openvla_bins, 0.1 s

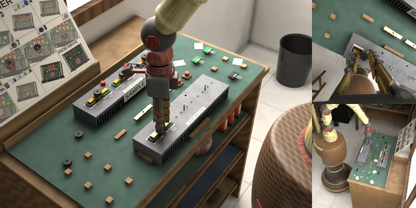R 12 48 1122, 2 75 66, 12 -66 74, 31. Base. Camera 890, -2 -74 -67

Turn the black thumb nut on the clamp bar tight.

128 128 128 128 113 114 59 128 128 128
